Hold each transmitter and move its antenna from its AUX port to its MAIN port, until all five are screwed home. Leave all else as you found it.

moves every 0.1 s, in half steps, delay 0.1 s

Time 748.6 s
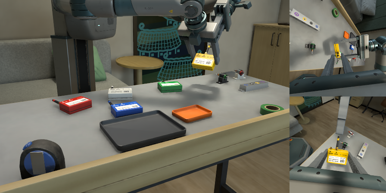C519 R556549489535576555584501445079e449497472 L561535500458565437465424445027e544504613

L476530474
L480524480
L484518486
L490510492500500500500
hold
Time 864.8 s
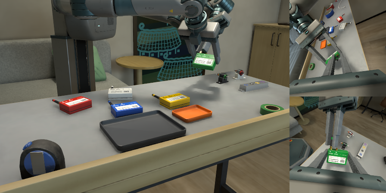C519 R556548489535575555583502445079e449496472 L552541496457564436440533573021e543513615

L499498504563404594500
L499498504563404594500
L499498504560408591500
L499498504549424576500
L499496504536444554478
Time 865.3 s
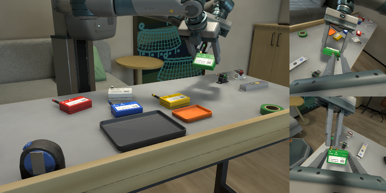C519 R556548489535575555583502445079e449496472 L552541496457564437411459519021e543512615

L499496504520468531500
L499498504512484515500
hold
L499498504497502497500
L499498504479528471500
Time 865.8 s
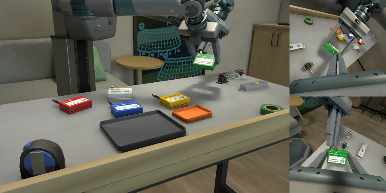C519 R556548489535575555583502444079e449496472 L552541496457564437418442497006e543512615

L499498504459558442500e498494493
L499498504446582420500
L499496504440592408500
L499498504435596404500
L499498504434598403500
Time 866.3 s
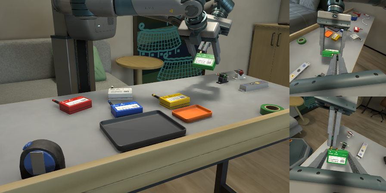C519 R556548489535575555583502445079e449496472 L552541496457564437412486545006e544512615

L499498504434598403500
L499496504435598404500
L497496503436598402500
L496498505434598401500
L496498505434598403500e498498495
